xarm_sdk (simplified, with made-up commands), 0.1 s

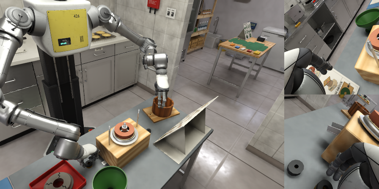R 560 -204 41, 0 0 -100, -9 100 0, 41, tips 14 22 134, 26 80 135, 7 80 135, -11 44 71. L 618 238 264, 0 0 -100, -82 57 0, 104, tips 9 10 133, 26 -113 135, 7 -113 135, -11 -43 72. Base. Camera 1096 -489 865, -53 64 -56, 72 68 10
right.set_servo_cartesian([559.7, -203.9, 41.2, 179.8, 0.0, -174.8])
right.set_gripper_position(338)
right.move_thumb(13.9, 22.2, 133.9)
right.move_index(25.6, 79.6, 135.2)
right.move_middle(6.6, 79.6, 135.3)
right.move_ring(-11.1, 43.7, 71.2)
left.set_servo_cartesian([618.1, 238.3, 264.1, -179.8, -0.1, -124.8])
left.set_gripper_position(850)
left.move_thumb(8.8, 10.1, 133.0)
left.move_index(25.7, -112.8, 134.7)
left.move_middle(7.0, -113.1, 135.4)
left.move_ring(-11.2, -43.4, 71.8)
base.move(0.0, 0.0, 0.0)

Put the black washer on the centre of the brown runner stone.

right.set_servo_cartesian([560.2, -204.6, 30.3, 179.9, 0.1, -174.9])
right.set_gripper_position(339)
right.move_thumb(13.6, 21.2, 134.3)
right.move_index(25.5, 79.6, 135.2)
right.move_middle(6.6, 79.7, 135.3)
right.move_ring(-11.1, 43.9, 71.3)
left.set_servo_cartesian([618.1, 238.1, 264.2, -179.8, -0.1, -124.8])
left.move_thumb(8.3, 10.8, 133.0)
left.move_index(25.5, -113.2, 134.8)
left.move_middle(7.0, -113.0, 135.4)
left.move_ring(-11.2, -43.4, 71.7)
base.move(-0.1, 0.0, 0.0)
